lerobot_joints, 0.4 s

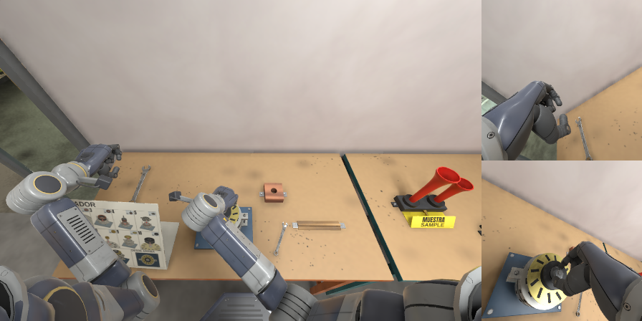R joints -66 23 16 84 -41 -91 64, 418 69 184, 0 0 -100, 94 -35 0, 9, tips 18 29 124, 15 63 126, 7 45 63, -10 42 56, -22 42 50. L joints 31 17 11 110 35 -78 -35, 494 390 331, 41 0 -91, -91 0 -41, 9, tips 17 -30 106, 18 -64 108, 7 -44 74, -10 -40 66, -21 -39 60. Torso joints 803. Base. Head 0 50. Camera 110 2 810, 64 0 -77, 0 -100 0
{"right_j1.pos": -65.7, "right_j2.pos": 22.8, "right_j3.pos": 16.4, "right_j4.pos": 84.2, "right_j5.pos": -40.8, "right_j6.pos": -90.7, "right_j7.pos": 64.2, "right_grip.pos": 10, "right_thumb_x.pos": 17.7, "right_thumb_y.pos": 29.3, "right_thumb_z.pos": 123.9, "right_index_x.pos": 15.2, "right_index_y.pos": 62.7, "right_index_z.pos": 125.7, "right_middle_x.pos": 6.6, "right_middle_y.pos": 44.6, "right_middle_z.pos": 62.6, "right_ring_x.pos": -9.9, "right_ring_y.pos": 41.7, "right_ring_z.pos": 56.0, "right_little_x.pos": -22.1, "right_little_y.pos": 42.2, "right_little_z.pos": 50.4, "left_j1.pos": 31.4, "left_j2.pos": 17.2, "left_j3.pos": 11.3, "left_j4.pos": 109.7, "left_j5.pos": 35.0, "left_j6.pos": -77.8, "left_j7.pos": -35.4, "left_grip.pos": 10, "left_thumb_x.pos": 17.5, "left_thumb_y.pos": -29.8, "left_thumb_z.pos": 106.3, "left_index_x.pos": 17.9, "left_index_y.pos": -64.2, "left_index_z.pos": 108.2, "left_middle_x.pos": 6.5, "left_middle_y.pos": -43.9, "left_middle_z.pos": 74.2, "left_ring_x.pos": -9.7, "left_ring_y.pos": -40.2, "left_ring_z.pos": 66.3, "left_little_x.pos": -21.2, "left_little_y.pos": -39.4, "left_little_z.pos": 59.6, "t1.pos": 803.0, "forward.pos": 0.0, "left.pos": 0.0, "turn_left.pos": 0.0, "pan.pos": 0.1, "tilt.pos": 49.9}

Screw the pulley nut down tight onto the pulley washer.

{"right_j1.pos": -61.5, "right_j2.pos": 16.8, "right_j3.pos": 15.5, "right_j4.pos": 92.0, "right_j5.pos": -29.1, "right_j6.pos": -81.2, "right_j7.pos": 41.8, "right_grip.pos": 17, "right_thumb_x.pos": 16.8, "right_thumb_y.pos": 24.7, "right_thumb_z.pos": 123.8, "right_index_x.pos": 15.1, "right_index_y.pos": 68.4, "right_index_z.pos": 124.6, "right_middle_x.pos": 6.6, "right_middle_y.pos": 43.6, "right_middle_z.pos": 69.6, "right_ring_x.pos": -9.9, "right_ring_y.pos": 40.7, "right_ring_z.pos": 62.4, "right_little_x.pos": -22.1, "right_little_y.pos": 40.2, "right_little_z.pos": 53.4, "left_j1.pos": 31.3, "left_j2.pos": 17.1, "left_j3.pos": 11.2, "left_j4.pos": 109.9, "left_j5.pos": 34.9, "left_j6.pos": -77.8, "left_j7.pos": -35.3, "left_grip.pos": 10, "left_thumb_x.pos": 17.4, "left_thumb_y.pos": -29.6, "left_thumb_z.pos": 106.4, "left_index_x.pos": 17.9, "left_index_y.pos": -64.3, "left_index_z.pos": 108.1, "left_middle_x.pos": 6.5, "left_middle_y.pos": -43.9, "left_middle_z.pos": 74.3, "left_ring_x.pos": -10.4, "left_ring_y.pos": -40.3, "left_ring_z.pos": 66.2, "left_little_x.pos": -20.8, "left_little_y.pos": -39.9, "left_little_z.pos": 59.6, "t1.pos": 803.0, "forward.pos": 0.1, "left.pos": 0.0, "turn_left.pos": 0.0, "pan.pos": 0.1, "tilt.pos": 49.9}
